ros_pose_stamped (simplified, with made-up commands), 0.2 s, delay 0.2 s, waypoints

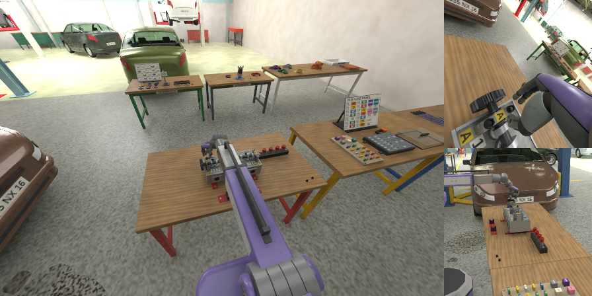R 749 75 204, 0 1 -100, 86 52 0, 30, tips 15 25 122, 24 70 123, 7 70 123, -8 31 78, -18 32 70. Base. Camera 38 151 905, 72 -18 -67, -25 -97 0
pose: {position: {x: 0.7494, y: 0.0746, z: 0.2036}, orientation: {x: -0.492, y: -0.870, z: -0.002, w: 0.001}}
gripper: {position: 0.0303}
thumb: {thumb_x: 0.0150, thumb_y: 0.0251, thumb_z: 0.1219}
index: {index_x: 0.0241, index_y: 0.0704, index_z: 0.1226}
middle: {middle_x: 0.0067, middle_y: 0.0703, middle_z: 0.1230}
ring: {ring_x: -0.0084, ring_y: 0.0313, ring_z: 0.0779}
little: {little_x: -0.0184, little_y: 0.0324, little_z: 0.0701}
base: {forward: 0.0000, left: 0.0000, turn_left: 0.000}

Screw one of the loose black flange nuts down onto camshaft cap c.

pose: {position: {x: 0.7201, y: -0.0005, z: 0.2336}, orientation: {x: -0.534, y: -0.845, z: -0.002, w: 0.001}}
gripper: {position: 0.0367}
thumb: {thumb_x: 0.0151, thumb_y: 0.0219, thumb_z: 0.1218}
index: {index_x: 0.0241, index_y: 0.0730, index_z: 0.1225}
middle: {middle_x: 0.0067, middle_y: 0.0731, middle_z: 0.1230}
ring: {ring_x: -0.0084, ring_y: 0.0312, ring_z: 0.0775}
little: {little_x: -0.0181, little_y: 0.0329, little_z: 0.0707}
base: {forward: 0.0000, left: -0.0001, turn_left: 0.000}
